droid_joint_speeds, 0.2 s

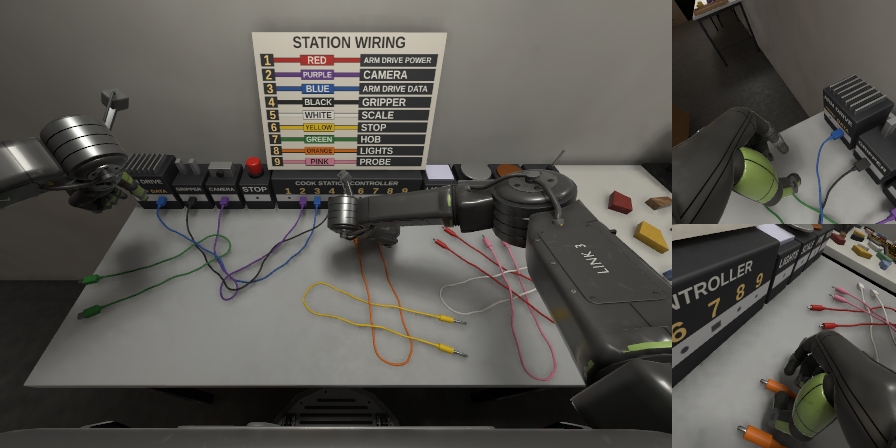R joints 78 13 -109 84 -128 97 -15, 523 -106 835, 29 5 -96, 16 -99 0, 11, tips 17 29 106, 17 66 108, 6 44 74, -10 40 66, -21 39 59. L joints 98 71 -99 116 -129 98 -44, 477 415 1028, 36 -4 -93, -8 -100 1, 16, tips 15 -25 124, 15 -69 125, 7 -44 74, -10 -40 65, -21 -39 59. Torso joints 449. Base. Head 0 51. Camera 99 2 1411, 62 0 -78, 0 -100 0

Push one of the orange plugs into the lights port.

[-0.09, -0.05, -0.05, -0.17, -0.06, -0.12, -0.03, 0.88, 0.000, 0.000, 0.000, 0.000, 0.000, 0.000, 0.000, 0.000, 0.000, 0.000, 0.000, 0.000, 0.000, 0.000, 0.000, 0.00, 0.00, 0.00, 0.00, 0.00, 0.00, 0.00, 0.83, 0.000, 0.000, 0.000, 0.000, 0.000, 0.000, 0.000, 0.000, 0.000, 0.000, 0.000, 0.000, 0.000, 0.000, 0.000, 0.000, 0.000, 0.000, 0.00, 0.00, 0.00]
